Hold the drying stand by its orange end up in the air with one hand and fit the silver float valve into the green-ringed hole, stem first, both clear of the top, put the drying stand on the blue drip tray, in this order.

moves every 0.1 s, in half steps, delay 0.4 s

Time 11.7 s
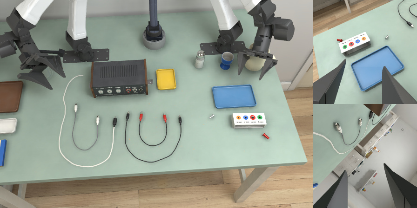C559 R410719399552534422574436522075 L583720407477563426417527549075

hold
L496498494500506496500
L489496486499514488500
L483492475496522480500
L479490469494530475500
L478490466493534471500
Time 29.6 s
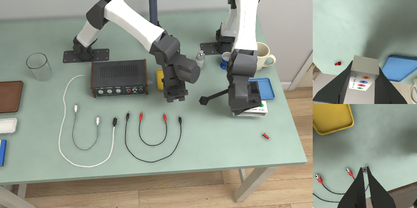C559 R516734395515597481599485503010 L570737382540592497501503600047

R497468501533526484500 L443474582496538498500
R504472502533524484500 L435484567495540498500
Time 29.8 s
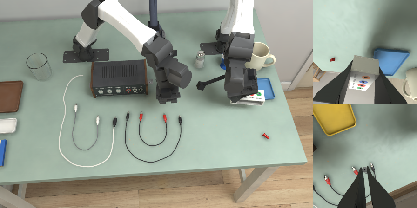C559 R511730394520598492597479491010 L567730395540592493509504599047

R510474502533524486500 L426496548495542498500
R518476504533526486500 L420506532495540498500
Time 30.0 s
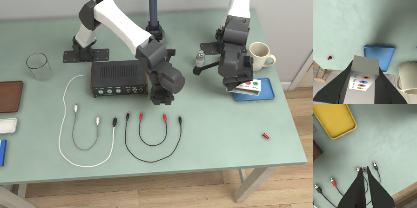C559 R509728394523597501595477481010 L564726404539591488518505598047

R525478503534526487500 L416514517493540497500
R532480501534526487500 L410518505492540499500
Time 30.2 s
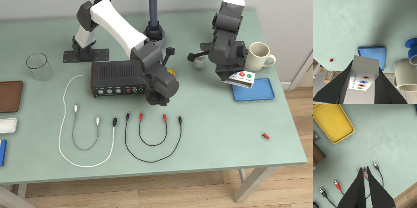C559 R508724395529595509592475470010 L559723412537591482530506595047

R536480503536524488500 L408522500494542499500
R538480504535524490500 L408522500493542501500
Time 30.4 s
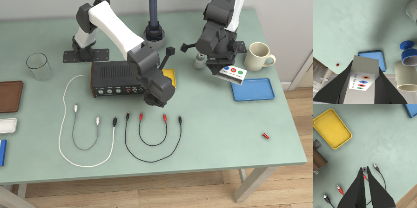C559 R509723395533593515589474463010 L553723416535591477539508592047

R540480505536524492500 L417518500493538501500
R542478504538524493500 L426514499493532501500
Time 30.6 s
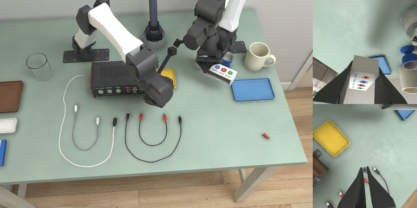C559 R511720395539589523584476451010 L543724419531590470554509584047

R548480511536520494500 L451508498496522500500
R555484520531516494500 L470504498496514498500
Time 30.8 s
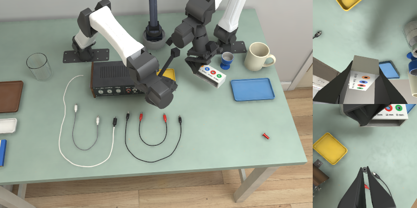C559 R514718395545585529579479442010 L534726419526590465565511575047

R557490530520510496500
R550494531
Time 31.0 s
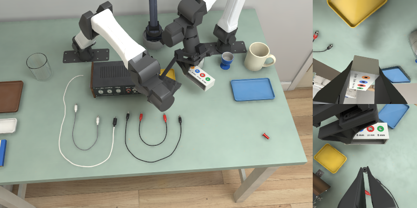C559 R518716396549580535574484434010 L526728419521589460574513566047

R535500525
R521498516
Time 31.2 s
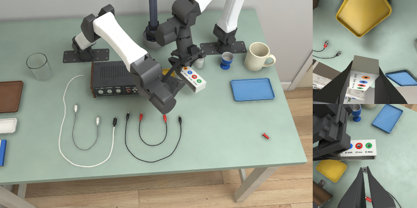C559 R522714396553575540568490428010 L521729419517589457579514560047

hold
hold
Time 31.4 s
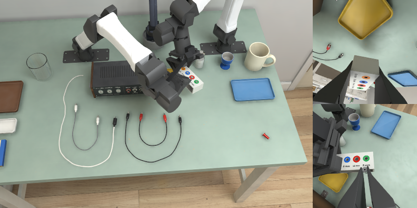C559 R526713398555571543566494425010 L519729420517589457580513559047

hold
R508506501
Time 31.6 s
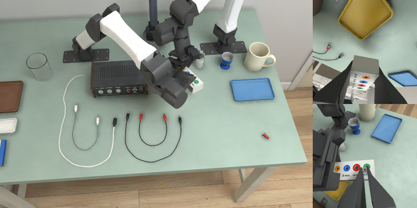C559 R530713401556570544565496424010 L519729420517589457580513558047

R512514503
R510514502
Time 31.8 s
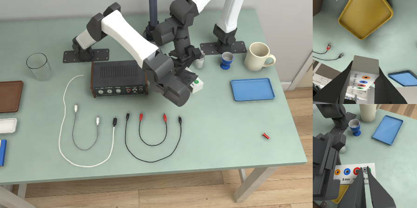C559 R532714403556570544565496424010 L519729420517589457580513558047

R507510503
hold
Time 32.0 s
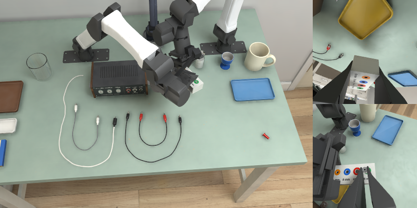C559 R532714403556570544565496425010 L519729420517589457580513558047

hold
hold
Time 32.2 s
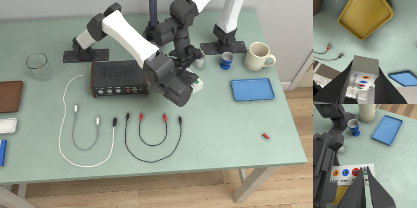C559 R533715403556570544565495424010 L519729420517589457580513558047

hold
R503504499
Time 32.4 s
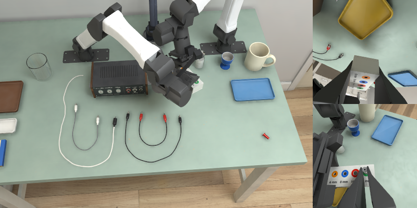C559 R534716403556570544565495424010 L519729420517589457580513558047

R503508499
R503512499
R503512499
R501510498
R501510498
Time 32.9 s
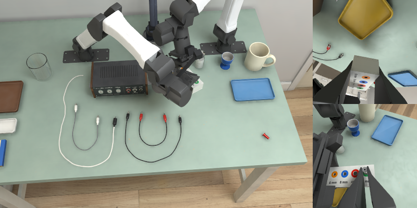C559 R534716403556570544565495424010 L519729420517589457580513558047

R501510498
R501510498
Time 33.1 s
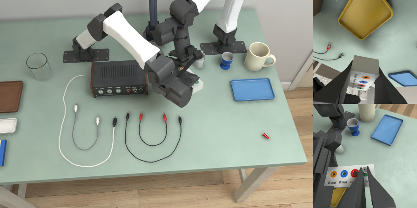C559 R534717403556570544565495424010 L519729420517589457580513558047

R500510500
R500512500
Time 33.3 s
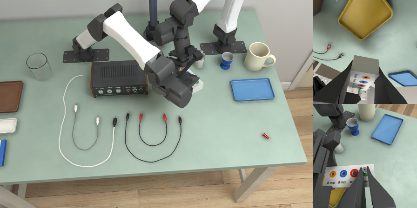C559 R534718403556570544565495424010 L519729420517589457580513558047

R499512497
hold
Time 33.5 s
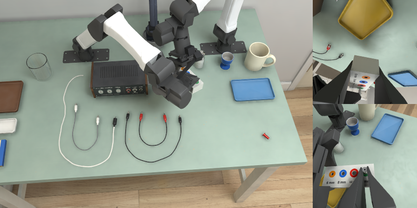C559 R534718403556570544565495424010 L519729420517589457580513558047

hold
R499510497
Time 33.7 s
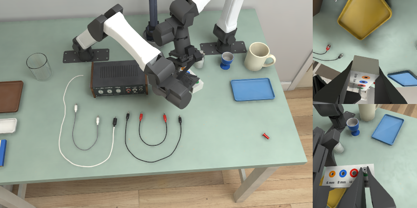C559 R534718403557569545565495424010 L519729420517589457580513558047

R496510498
R495512498
R496514500
R496514498
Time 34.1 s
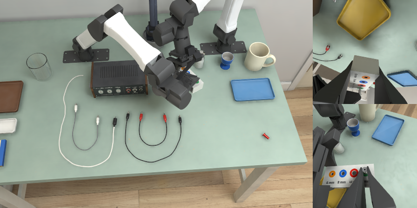C559 R534719403557569545565496424010 L520729420517589458580512558047

R495516496
R498516495
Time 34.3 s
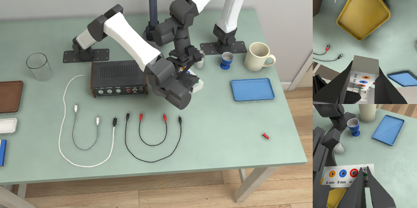C559 R534719403557568545565495424010 L519730420517589458580512558047

R498518495
R497516492
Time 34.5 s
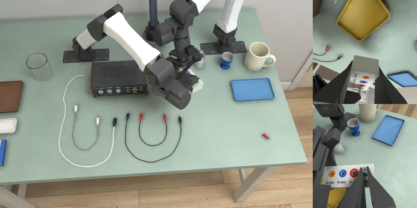C559 R534719404558568545565495424010 L519730421517590459580512558047

hold
R498516495
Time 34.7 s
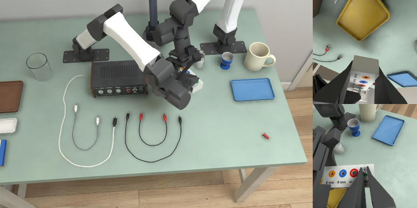C559 R534719404558568546565495424010 L519730421517590459580512558047

hold
R496514494
R497502492
R497490492
R498486495
R499492497
R500500500
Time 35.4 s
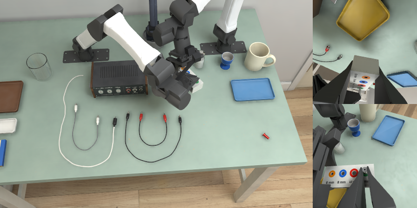C559 R534719403558568546565495424010 L519730421517590459580512558047

R501504503
R499506502
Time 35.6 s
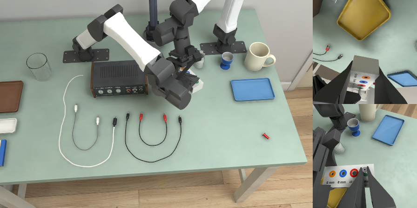C559 R534718403557569545565496424010 L519729420517589458580513558047

hold
R500506500
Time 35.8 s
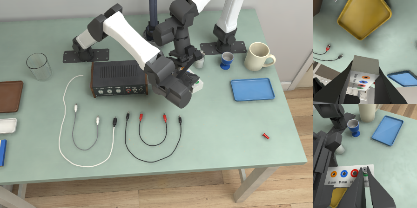C559 R534716403557569545565495424010 L519729420517589458580513558047

R498508499
R498508499
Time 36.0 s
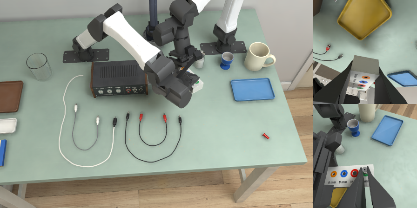C559 R534717403557569545565495424010 L519729420517589457580513558047

R499508497
R500508496
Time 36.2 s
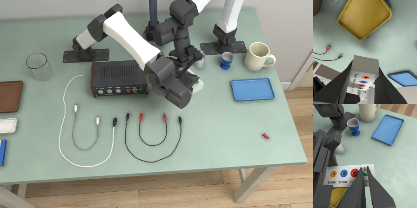C559 R534717403556569545565496424010 L519729420517589457580513558047

R501510498
R501510498
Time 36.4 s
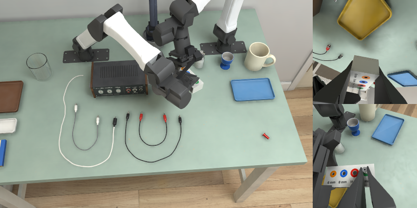C559 R534718403556569545565496424010 L519729420517589457580513558047

R499508497
hold
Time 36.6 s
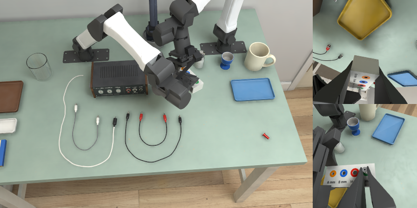C559 R534718403556569545565496424010 L519729420517589457580513558047

hold
hold
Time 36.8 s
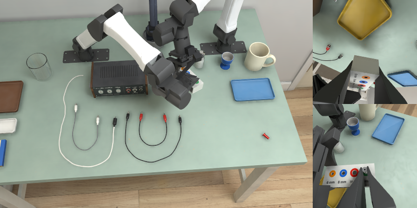C559 R534719403556569545565496424010 L519729420517589457580513558047

R499508497
R499510497
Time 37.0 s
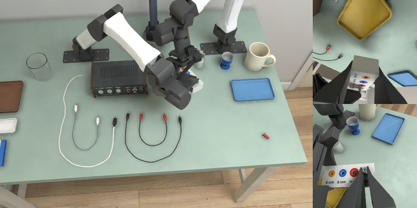C559 R534719403557569545565496424010 L519729420517589457580513558047

R501510498
R501510498
hold
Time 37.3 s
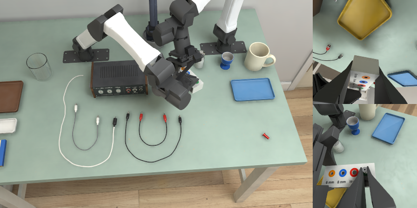C559 R534719403556569545565496424010 L519729420517589457580513558047

R499508497499500502510
hold
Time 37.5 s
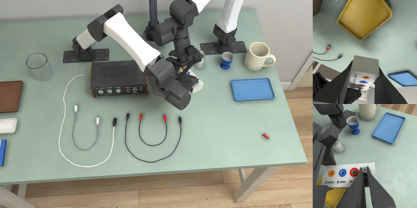C559 R534720403556569545565496424010 L519729420517589457580513558047

hold
hold
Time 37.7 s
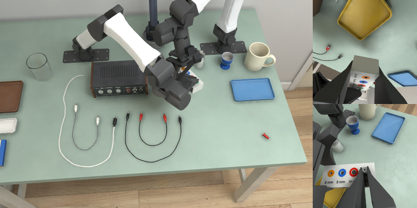C559 R534720403557569545565496424010 L519729420517589457580513558047

hold
hold
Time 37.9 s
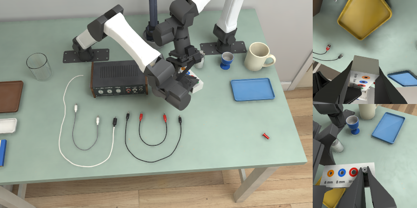C559 R534721403557569545565496424019 L519729420517589457580513558047

R488488492497500501500
R478476486493500501508 L502496495497500501500
R462476478482498501500 L525494494498490499500
R447484472470496499508 L551492494500480500500
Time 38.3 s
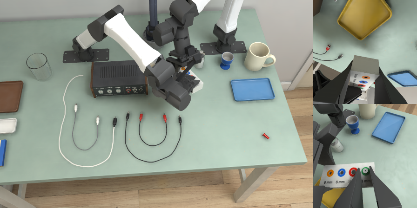C559 R534721403556569545565496424020 L519729420517589457580513558047

R437492469461494500500 L579490494501470498500
R437496469460492502500 L594488496503464497500
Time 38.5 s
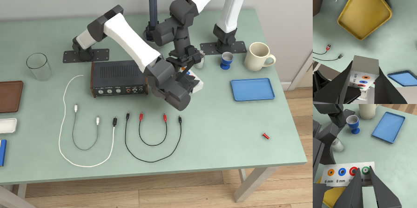C559 R533720403556570544565496424020 L519729420517589457580513558047

R439496470459492503500 L602490498503460497500
R442498474458494505500 L606492499505458498500
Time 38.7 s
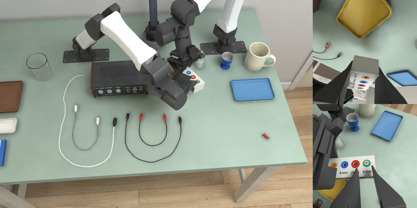C559 R529718400556572540565491425035 L522729419518589458578513561047

R447498481458494505500 L607492502504458500500
R456500487459494508503 L602492502504458500500
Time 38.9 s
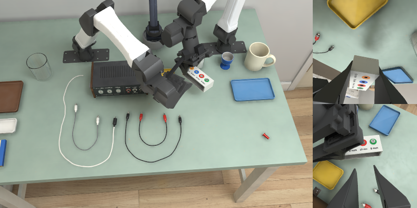C559 R525717398556576534566483427036 L528728419521589460573513567047

R461500494459494508500 L599496503504458500500
R466498498459494508500 L596500501506460501500
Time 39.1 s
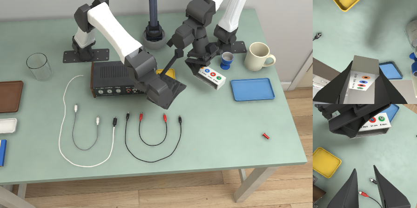C559 R518717394554581523569473433036 L539727419528589465562510577047

R470498504457496507500 L590508495506460501500
R475498506457496507500 L583518487506460501500
